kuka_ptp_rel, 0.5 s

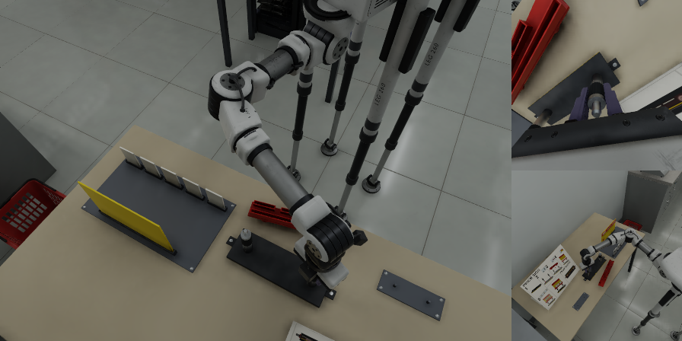R joints -2 100 -97 85 -79 84 88, 655 401 80, -1 0 -100, 4 100 0, 26. Torso joints 558. Base. Camera 882 501 869, -33 -43 -84, -76 64 -3

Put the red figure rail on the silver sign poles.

GRIP(50.0)
